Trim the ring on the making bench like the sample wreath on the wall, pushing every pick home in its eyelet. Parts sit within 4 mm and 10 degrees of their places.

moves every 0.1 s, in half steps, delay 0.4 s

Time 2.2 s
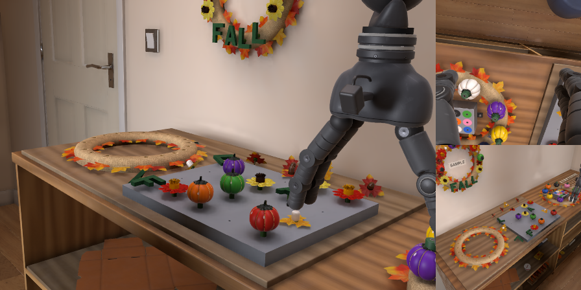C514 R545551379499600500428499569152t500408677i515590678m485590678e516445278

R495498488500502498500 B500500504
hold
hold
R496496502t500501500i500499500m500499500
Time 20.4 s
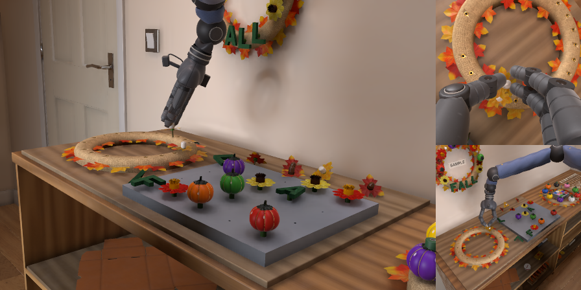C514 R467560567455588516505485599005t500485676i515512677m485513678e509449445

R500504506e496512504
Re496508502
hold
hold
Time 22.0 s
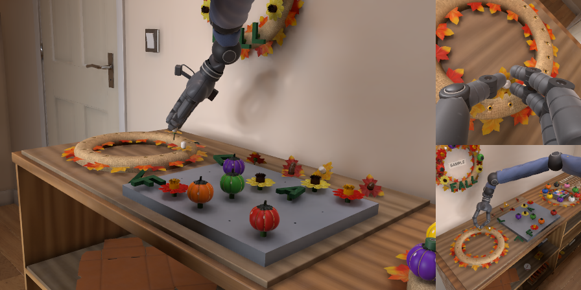C514 R469565578445579528514476596004t500485676i515512677m485513678e509463445

R522496509508494494500
R516498505506496496500i500499500
R508500504504498496500
R500502502
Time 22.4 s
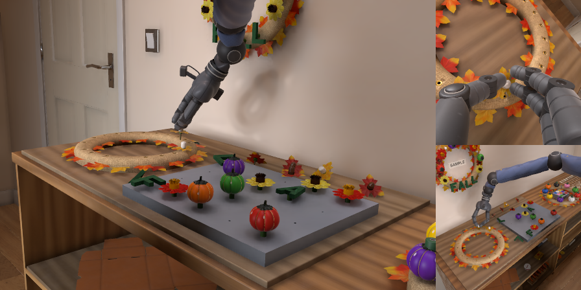C514 R474565580447580529509471595004t500485676i515512677m485513678e508462446

R498506500
R498514498
R498516500
R496510500
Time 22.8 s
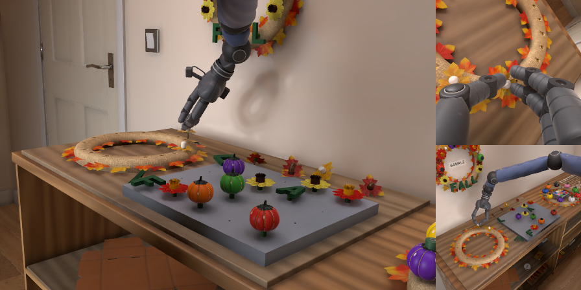C514 R478565582449580531505467594004t500485676i515511677m485513678e508462447

hold
hold
hold
hold
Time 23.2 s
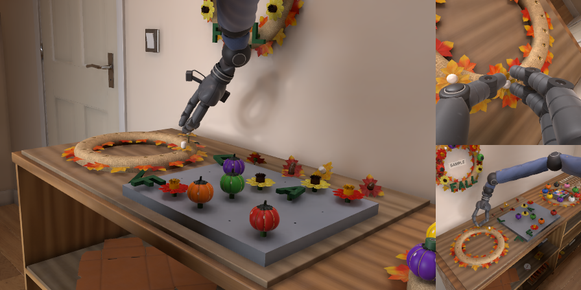C514 R478568582449580531505467594004t500486676i515511677m485513678e508463447

hold
R498498498
hold
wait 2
R498506498502500502500
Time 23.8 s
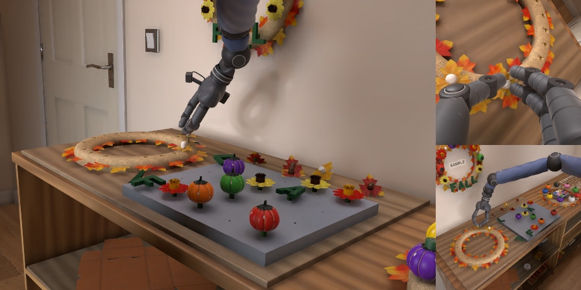C514 R478569582449580531505467594004t500486676i515511677m485513678e508464447

R498516496506500502500
R498522496
R496520498
R494514502
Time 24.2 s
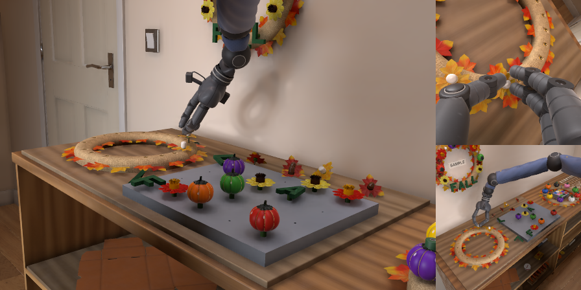C514 R478569582449580531505466594003t500486676i515511677m485513678e508464447

R492512500m500495498
R494510500
Rt500500501m500495498
hold
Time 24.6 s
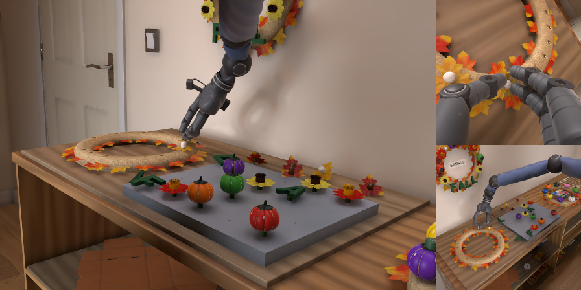C514 R478573582448579533505464593002t500487675i515511677m485513678e509468446

hold
R494512500
R494514500
R494514500
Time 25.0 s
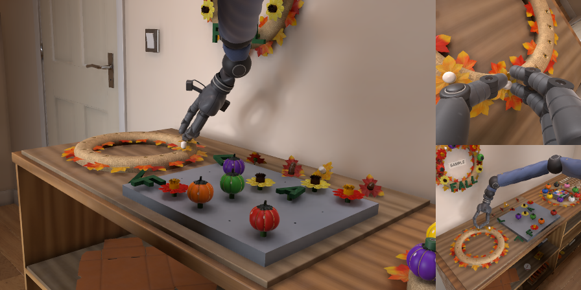C514 R478574582449579534505464593002t500487675i515511677m485514678e509468446

Rt500501500m500495499
hold
hold
R498506500m500497499
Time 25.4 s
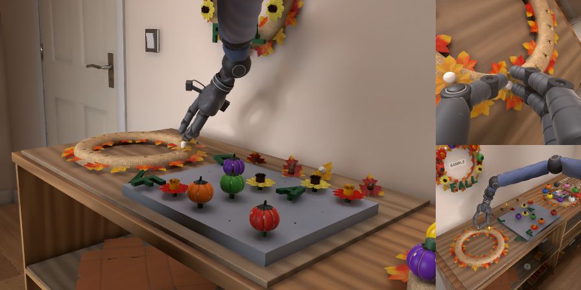C514 R478574582449579534505464593002t500488675i515511677m485515678e508468446

R500500498t500499500m500499500
R500498498t500498500i500502500m500501500
Rt500497500i500503500m500502500
R498496498t500495501i500505500m500504500
R498492498t500495501
R498480498t500495501e498488508
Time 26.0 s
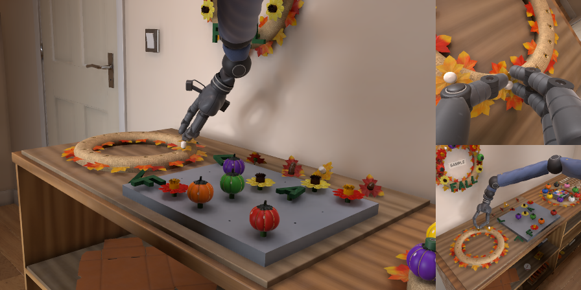C514 R478574582448579533505464593002t500488674i515511677m485516678e509468446

R500468498500498498500i500502500m500500499e496478506
R508456492506490492500t500497501i500503501m500499500e504466498
R521454479509480484500t500497501i500503501m500499500
R550452462517466471500i500503501m500500501
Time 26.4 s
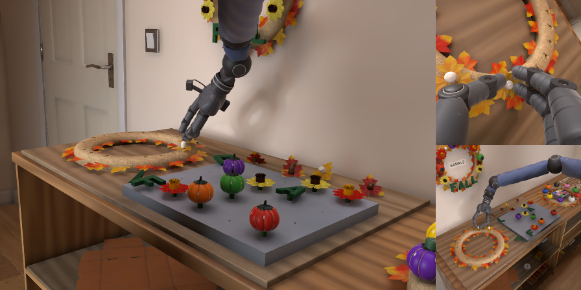C514 R478573582448579533505464593010t500485674i515515677m485519678e509468445

R573458444520450459500t500498501
R585466436522438451500e509404478
R587474436521430445500e499400484
R585482438517428445500m500500499e492408490
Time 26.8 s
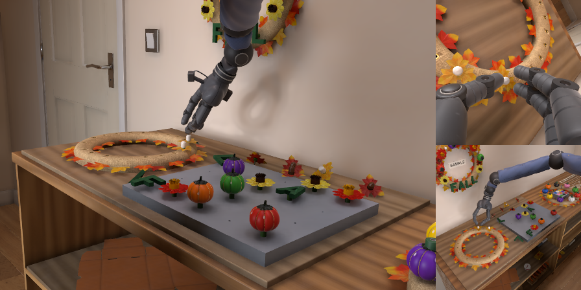C514 R481566580451581533496460592015t500481675i515518678m485519678e511460443

R583488440511426445500e482412497
R583490442507422446500e476416501
R579494442503422446500e472428507
R581498442499422448500e467434514
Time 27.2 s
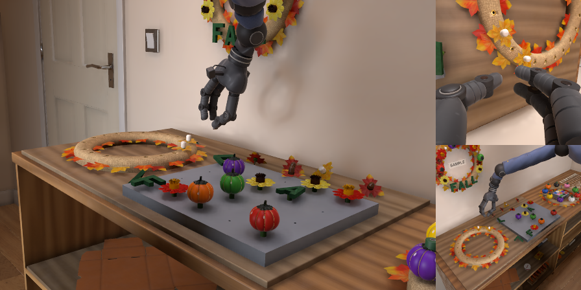C514 R499559567467589530445456571018t500479676i515519678m485520679e515439436

R585502440495420448500
R585508440490422452500e481472511
R583514442486428455500e504504498
R581524446486438461500e518526491
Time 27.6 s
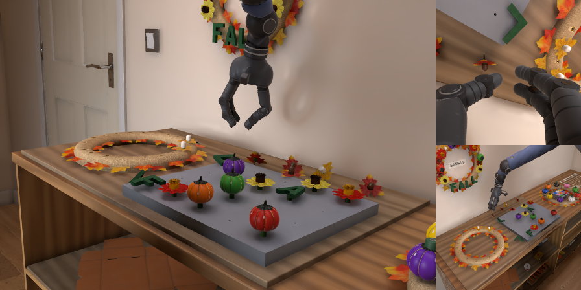C514 R518559554488596525405482524018t500479676i515519678m485520678e511420434

R568532457486450469500e520538493
R547534474489464479500e518546499
R526528491491476484500e514548505
R512518495
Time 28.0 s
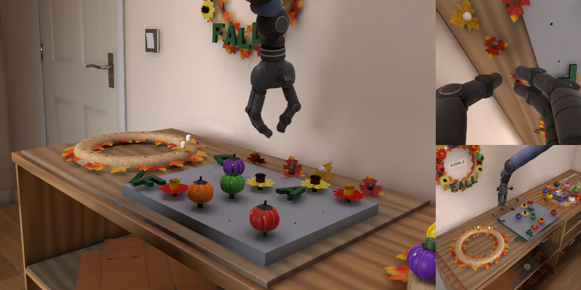C514 R537561541509598520407516467018t500479676i515519678m485520678e508411434

R502506498
hold
hold
R490502496502496502500
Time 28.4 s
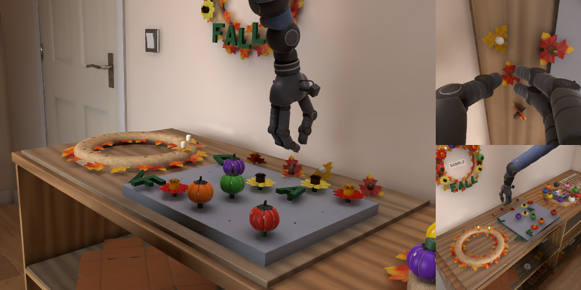C514 R549568535520596517424526440018t500479676i515519678m485520678e512418432

R486510495e519528485
R488524495502496502500e525546483
R492534498500496502500e525560487
R498536502500498502500e522564493
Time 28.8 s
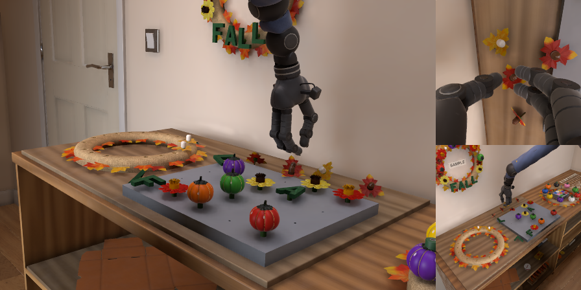C514 R550569535521596517425527439018t500479676i515519678m485520678e512419432

R500534508e518566497
R502526506e514558497
R500516502e508542502
R500504500e504526502
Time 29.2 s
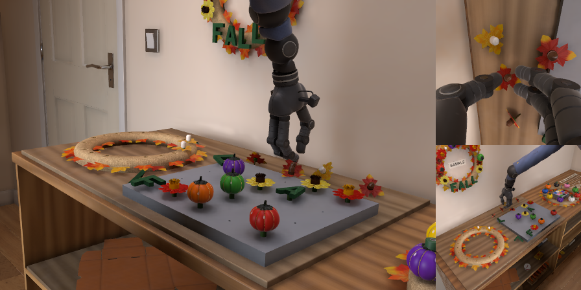C514 R548574534519596519427526437018t500479676i515519678m485520678e517426428

R496500500
hold
hold
hold
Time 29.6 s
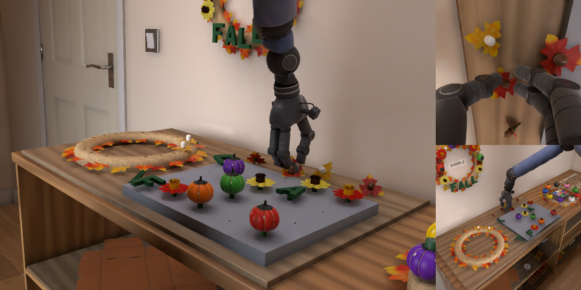C514 R549580535518596519427526437018t500479676i515519678m485520678e520435427

hold
hold
hold
R498496500
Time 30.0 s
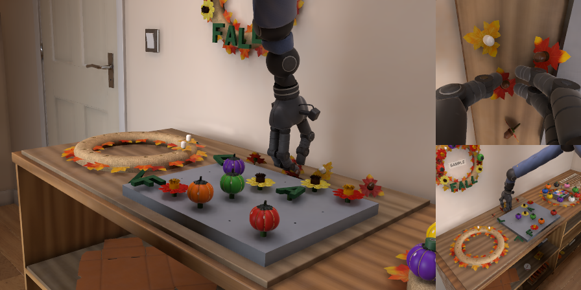C514 R549581535518596519427526437018t500479676i515519678m485520678e520436427

R498496500500498500500
R496484498504492496500e509502484
R496464494510482492500e528500449
R491456486513478489500e537502432
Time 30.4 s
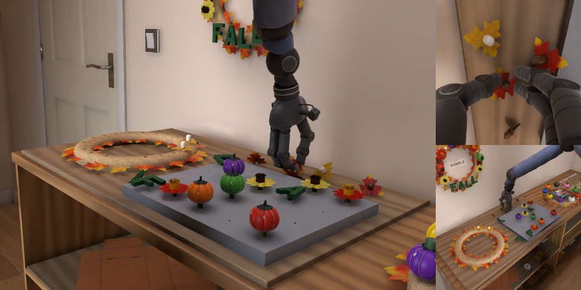C514 R549581535518596519427526437018t500479676i515519678m485520678e520436427

R489466481513478489500e537510428
R489478487508486492500e526518449
R494490494504494496500e511516481
hold
